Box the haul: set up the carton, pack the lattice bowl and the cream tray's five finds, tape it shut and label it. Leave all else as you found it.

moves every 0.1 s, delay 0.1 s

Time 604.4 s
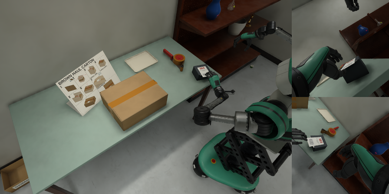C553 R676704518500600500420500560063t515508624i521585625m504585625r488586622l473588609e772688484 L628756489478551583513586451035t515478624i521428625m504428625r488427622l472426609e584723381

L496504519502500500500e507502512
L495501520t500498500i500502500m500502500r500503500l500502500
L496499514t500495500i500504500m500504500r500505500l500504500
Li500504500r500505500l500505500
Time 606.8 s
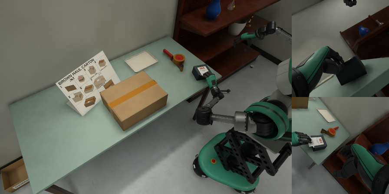C553 R676704518500600500420500560063t515508624i521585625m504585625r488586622l473588609e772688484 L627760498478547586511589455000t515457624i521443625m504443626r487444622l472447609e589730383

Lt501489496e514531479
L499502500t501488496i500508497m501506498e517531479
Le520530480
Lt502487494i500509496r501503499e523529481
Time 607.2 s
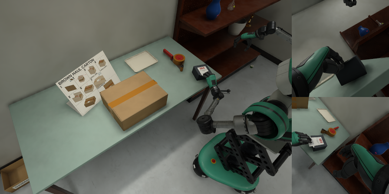C553 R676704518500600500420500560063t515508624i521585625m504585625r488586622l473588609e772688484 L627759498478546586511589455000t515457624i521443626m504443626r487445621l472448609e594742375

L499502499499500500500t501486494i499510496m500507497e525526482
L500496497498500500500t501485493e516517486
L500487494497500499500
L501476491497500499500t501483493i499512496m500507497
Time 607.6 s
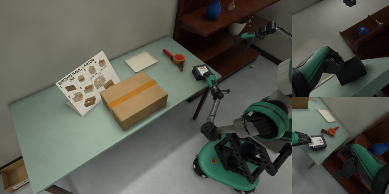C553 R676704518500600500420500560063t515508624i521585625m504585625r488586622l473588609e772688484 L627758498478548585511588454000t515456623i521444625m504444626r488445621l472448609e602751368

L502466489497499499500
L502461491497499499500t502483492i499512495m501506496r500502499
L503459492496500499500t502482491i499513494m501507496e485486504
L501460491496501499500e482482503
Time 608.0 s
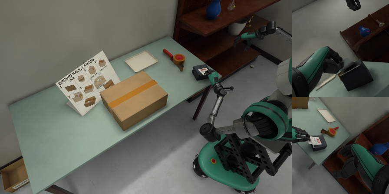C553 R676703518500600500420500560063t515508624i521585625m504585625r488586622l473588609e772688484 L627745494478552583513586450000t515454623i520444625m504445625r488448620l472448609e598748368

L499459488496502499500t502481491i500515494m500508496e480479501
L493463482497506499500t503480490m500509496e476476489
L488467475498510499500e471471475
L479475467499515499500t503478489i499516493
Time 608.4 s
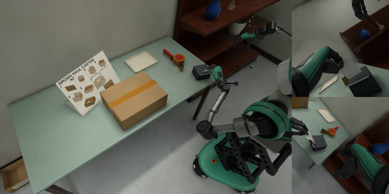C553 R676704518500600500420500560063t515508624i521585625m504585625r488586622l473588609e772687484 L627732490482556581512583446000t515454622i521444625m504445625r488448620l472448609e591741367

L473480460501519499500
L469486454501522499500t503476488i498517492m501510495r500501500
L468488452502524499500
L467489453501525500500t503475487i498519492
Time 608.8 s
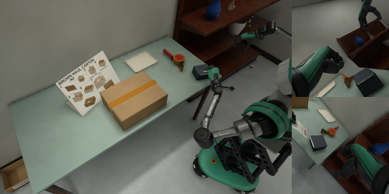C553 R676704518500600500420500560063t515508624i521585625m504585625r488586622l473588609e772688484 L618723475502556583500583444000t515454622i521445625m504445625r488448620l472448609e581726345

L468492454500525500500t504474486i500519491m500511494r500501500
L468492455500524500500t504473485i500520491
L467492454501524499500
L466491453501524499500t502472484m501512494r500502500e504486483
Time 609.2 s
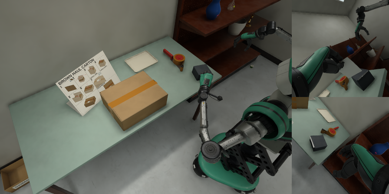C553 R676704518500600500420500560063t515508624i521585625m504585625r488586622l473588609e772688484 L607719456529554579482584449000t516454623i524445625m503445625r488449620l472448609e583717324

L466490453501525499500e501489491
L466491453501525499500
L466490453501525499500
L467491453500525499500i497520490r500502499
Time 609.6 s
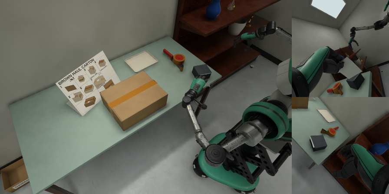C553 R676703518500600500420500560063t515508624i521585625m504585625r488586622l473588609e772688484 L593714435557551565466586462000t516454622i522445625m503445625r488451620l472448609e584712320

L468491455500525499500
L476495467500518500500
L488499484499510500500
hold
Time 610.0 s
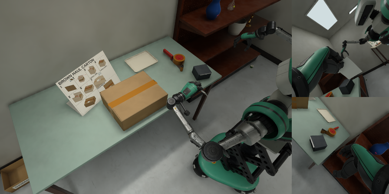C553 R676704518500600500420500560063t515508624i521585625m504585625r488586622l473588609e772688484 L584710420572550549458587473000t516454622i522445625m503445625r488453619l472448609e582714325

hold
hold
hold
Lt502473485m502513493
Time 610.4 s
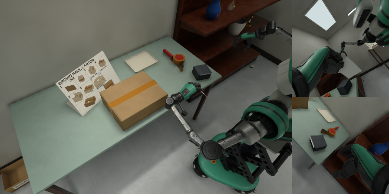C553 R676704518500600500420500560063t515508624i521585625m504585625r488586622l473588609e772688484 L583710419573550546457586474000t516454622i522445625m503445625r488453619l472448609e582715326

B502502500
B506506501
B512512502
B517518503
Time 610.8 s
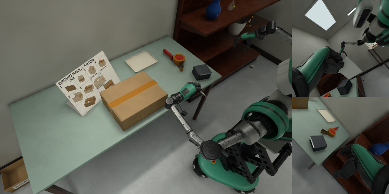C553 R675703518499600500420499560063t515508624i521585625m504585625r488586622l473588609e771688485 L582710419573550546457586474000t516454622i522445625m503445625r488453619l472448609e581715326

B523524504
B528529504
B533533505
B537537506
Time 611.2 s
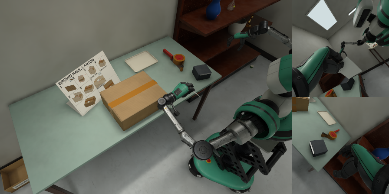C553 R661704519499600500419500559063t515508624i521585625m504585625r488586622l473588609e757688487 L569710419573550547457586473000t516454622i522445625m503445625r488453619l472448609e569715326

B540541507
B542544506
B544545507
B545546507
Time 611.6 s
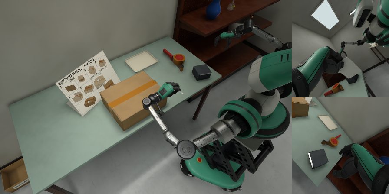C553 R637704521500600500418500558063t515508624i521585625m504585625r488586622l473588609e734688490 L547710419572550548458586472000t516454622i522445625m503445625r488453619l472448609e548715326

Lt502474486i497521490m502513492 B545546507
B544546507
B543544507
B540541507
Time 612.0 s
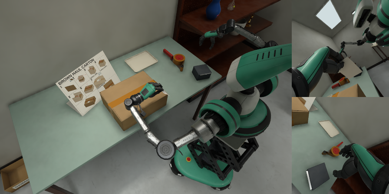C553 R605704523500600500417500556063t515508624i521585625m504585625r488586622l473588609e699688494 L517710419571550549459586471000t516454623i523445625m506445625r488453619l472448609e518715326

B537537506
B533534505
B529530504
B524524504
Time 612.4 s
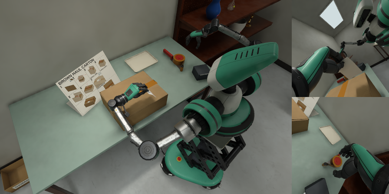C553 R584704523500600500416500555063t515508624i521585625m504585625r488586622l473588609e683688496 L498711418570550550459586471000t517454623i523445625m506445625r488453619l472448609e503715325

B518518503
B512512502
B506507501
hold
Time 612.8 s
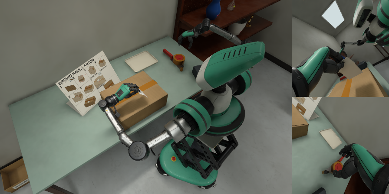C553 R572704523500600500416500554063t515508624i521585625m504585625r488586622l473588609e671688497 L486711418570550551460587470000t517454623i523445625m506445625r488453619l472448609e492715325

hold
Li496521489m499513493
hold
hold
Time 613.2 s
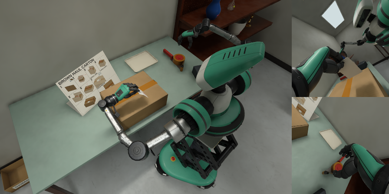C553 R572703523500600500416500554063t515508624i521585625m504585625r488586622l473588609e670688497 L486710417570550551459586470000t516454623i523445625m506445625r488453619l472448609e492715325

hold
hold
L507511503
L513523506
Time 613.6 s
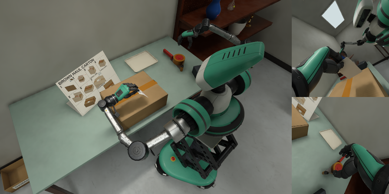C553 R571704523500600500416500554063t515508624i521585625m504585625r488586622l473588609e670688497 L486710417570550551459586470000t516454623i521445625m505445625r488453619l472448609e492715325

L514529506
L509526503
L501523499
L494521495
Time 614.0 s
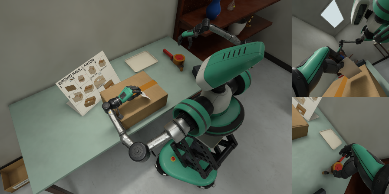C553 R572704523500600500416500554063t515508624i521585625m504585625r488586622l473588609e670688497 L491721419570550551459587470000t516454623i521445625m505445625r488453619l472448609e493718324

L489519492t502475487m500513492
L489519492
L489518492499500501500
L490518493
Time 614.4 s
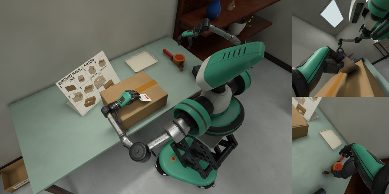C553 R572704523500600500416500554063t515508624i521585625m504585625r488586622l473588609e670688497 L487728417570550551460587471000t516454623i521445625m507445625r488453619l472448609e494720325

L491517493499500502500
L494515495498500503500t502480491i499516493m498510495
L497508497495500507500t500493497i500505498m499503498
L499501500491500512500t500501500i499499500m500499500
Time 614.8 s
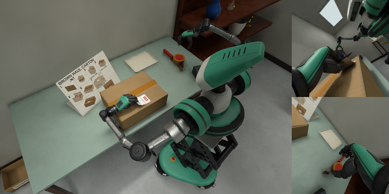C553 R572704523500600500416500554063t515508624i521585625m504585625r488586622l473588609e670688497 L484735414568553550457585469000t516454623i522445625m507445625r488453619l472448609e494721325

L501498501489500515500i499499500r500499500l500498500
L502498502488500516500i499500500r500500499l500499500
L503498502489500516500t499500500r500499500l500498500
L504498503489500515500t500502500i500498500m501498500r500498500l500497500
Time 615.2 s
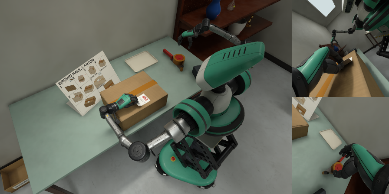C553 R572704523500600500416500554063t515508624i521585625m504585625r488586622l473588609e670688497 L484736414558570542443571459000t516456623i521443626m508444625r488452619l472447609e492716324

L505499504489499515500t499511500i500491499m500491500r500487501l500489500
L506499504489499515500t499508500i500497499m499496500r500492501l500494500
L506499504490500515500t499514500i500494500m498494500r500490501l501493500
L506499505490500515500t499511500r500494501l500495500
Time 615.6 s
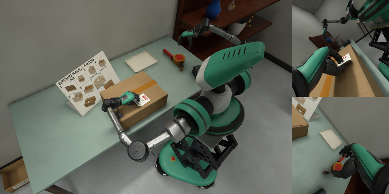C553 R572704523500600500416500554063t515508624i521585625m504585625r488586622l473588609e670688497 L485737415541586530430551449011t516464623i521438625m507438625r488443620l472439609e492710322

L507500505489500515500t499516500i500491500m498491500r500489501l500491500
L507500505489500515500i500496500m498495500r500494501l500494500
L507501505489500515500t499514500i500492500m498491500r500491500l500491500
L506502505490500515500r500494500l500494500
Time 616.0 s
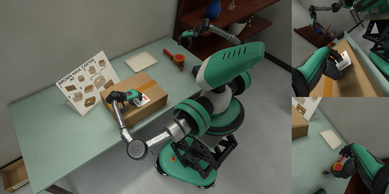C553 R572704523500600500416500554063t515508624i521585625m504585625r488586622l473588609e670688497 L487737416522596516422527443033t515479623i521431625m505431625r488433621l472431609e490709324

L505502504490499514500t499511499i500492500m500492500r500491500l500492500
L504503503490499514500
L504504503490500513500t500498501i500496500r500495500l500495500
L503504502491500512500t500496501i500496500m500497500r500495500l500495500
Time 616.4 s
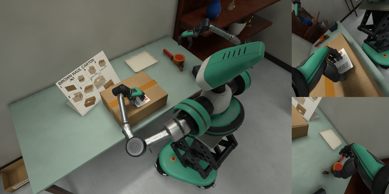C553 R572704523500600500416500554063t515508624i521585625m504585625r488586622l473588609e670688497 L488738417502600501419503441054t515492623i521423625m504422625r488424621l472422609e489709328

L501502501494500508500t500499501i500498500
L499502499t500499500i500499500m500499500
L497503498i500498500m500499500r500499500l500499500
L496503497t500500501i500496501m500498501r500498500l500498500
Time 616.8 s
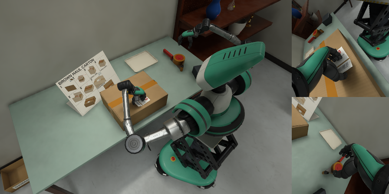C553 R572704523500600500416500554063t515508624i521585625m504585625r488586622l473588609e670688497 L488739417491599493420488441053t515489624i521422625m504420625r488419621l472417610e487710332

L496503497t500503501i500494501m500495501r500495500l501497500
L497502498t500501500i500496500m500497500r500497500l500498500
L499500499501500500500t500505500i499491500m500492500r500494500l500495499
L502497501501500499500t500502500i499494500m500495500r500498500l500497500
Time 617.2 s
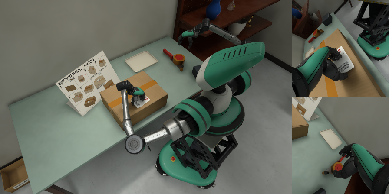C553 R572704523500600500416500554063t515508624i521585625m504585625r488586622l473588609e670688497 L487738417491599493420488441059t515491625i521417625m504417625r488415621l473414610e487710331

L505492503502500497500t500507500i499489500m500491500r500494500l500496499
L506489504503500496500t500503500i500497500m500498500r500497500
L506490504503500496500t500506500i500496500m500496500r500494500l500495498
L506494503502500497500
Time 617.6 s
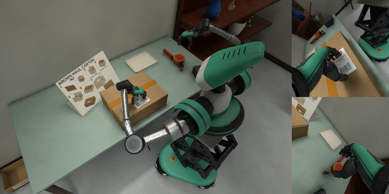C553 R572704523500600500416500554063t515508624i521585625m504585625r488586622l473588609e670688497 L489735418495600496420494441073t515496625i521408625m504409625r487409622l472409608e487710331

L505502504502500497500
L504509503502500497500
L504514503502501498500
L503512502502500498500
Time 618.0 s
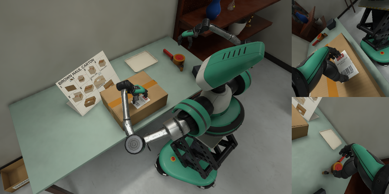C553 R572704523500600500416500554063t515508624i521585625m504585625r488586622l473588609e670688497 L491737420499600499419498441079t514500625i521406625m504407625r487406622l472405607e488710331

L499494499503500496500
L494472495505500493500t501501500m500499500r500499500l500499500
L491458492506500492500
L489457491506500492500t500503500i500497500m500497500r500497500l500498499
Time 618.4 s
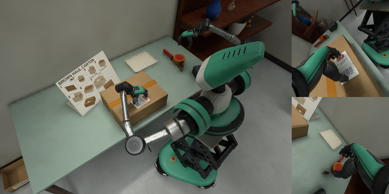C553 R572704523500600500416500554063t515508624i521585625m504585625r488586622l473588609e670688497 L490732419505600504420507441079t515501625i521406625m504406625r487405622l472404607e488709329

L485459488506500491500
L481461485507500490500t500503500i500497500m500497500r500497500l500497499
L475462481508500489500t500505500i500495500m500495500r500495500l500496498
L470463478508501488500t500503500i500497500m500497500r500497500
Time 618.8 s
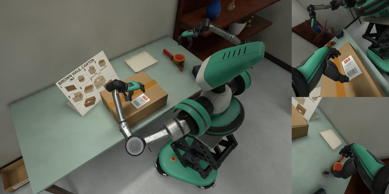C553 R572704523500600500416500554063t515508624i521585625m504585625r488586622l473588609e670688497 L485716414518597514422522442086t515504625i521402625m504403625r487402622l472401605e488706328

L467464476508501488500t500506499i500494499m500492500r500493500l500495497
L468467477508501488500t500505499i500495499r500494500l499494497
L479479484505500492500r500495500
hold
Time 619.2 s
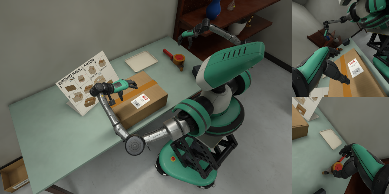C553 R572704523500600500416500554063t515508624i521585625m504585625r488586622l473588609e670688497 L474703407532592524426540446096t515510624i521395624m504395626r487395622l473399604e487705330

hold
hold
hold
hold
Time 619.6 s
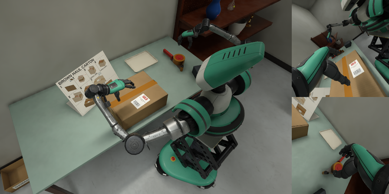C553 R572704523500600500416500554063t515508624i521585625m504585625r488586622l473588609e670688497 L472701405534590525427543447096t515512623i521394624m504394625r487393622l472396602e486705331

hold
L500500500
L500500501
hold
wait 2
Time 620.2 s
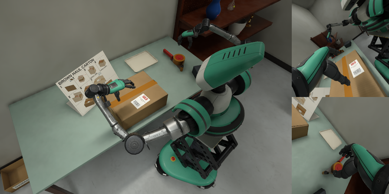C553 R572704523500600500416500554063t515508624i521585625m504585625r488586622l473588609e670688497 L472701405534591525427542447096t515512623i521394624m504394625r487393622l472396602e486705331

hold
hold
hold
hold
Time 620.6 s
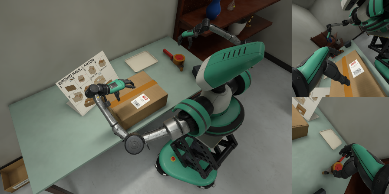C553 R572704523500600500416500554063t515508624i521585625m504585625r488586622l473588609e670688497 L472701405534591525427542447096t515512623i521394624m504394625r487393622l472396602e486705331

hold
hold
hold
hold
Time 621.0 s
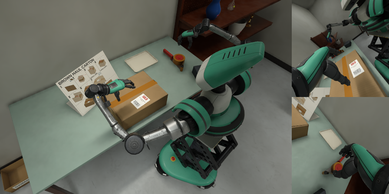C553 R572704523500600500416500554063t515508624i521585625m504585625r488586622l473588609e670688497 L472701405534591525427542447096t515512623i521394624m504394625r487393622l472396602e486705331

done
